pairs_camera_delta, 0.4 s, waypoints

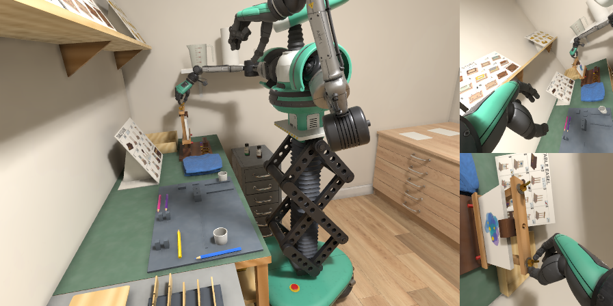R -301 -320 1667, -23 68 70, -72 37 -59, 6, tips 15 32 124, 15 62 125, 6 44 75, -10 40 66, -21 39 60. L 41 -273 708, -30 73 62, 67 62 -41, 57, tips 15 -11 124, 23 -83 126, 6 -82 126, -10 -40 66, -21 -39 59. Base. Camera 1315, -8 -94 -34

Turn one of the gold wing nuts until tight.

R: position x=-3 y=+1 z=+0 rotation rx=-1.8 ry=+41.1 rz=+13.0 thumb thumb_x=+0 thumb_y=+0 thumb_z=+0 index index_x=-1 index_y=+0 index_z=+0 middle middle_x=+0 middle_y=+0 middle_z=+0 ring ring_x=-1 ring_y=+0 ring_z=+0 little little_x=+0 little_y=+0 little_z=+0 | L: position x=+0 y=+0 z=+0 thumb thumb_x=+0 thumb_y=-1 thumb_z=+0 ring ring_x=+0 ring_y=+0 ring_z=+0 little little_x=+0 little_y=+0 little_z=+0 | base forward=+0 left=+0 turn_left=+0.0
